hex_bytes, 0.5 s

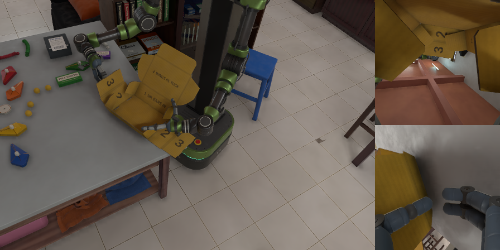R -321 1076 1118, 43 72 -55, -44 69 57, 13, tips 0 -15 129, 12 14 130, -12 14 131. L -45 1046 914, -77 13 62, -62 5 -78, 126, tips 0 104 126, 12 -103 128, -12 -100 130. Base. Camera 1886, 7 77 63, 100 -9 0

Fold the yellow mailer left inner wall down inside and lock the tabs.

800800800800800800E618008008008008008008008008007F587D7628047FB7A400080071C8A180080080080090D8B5800800800
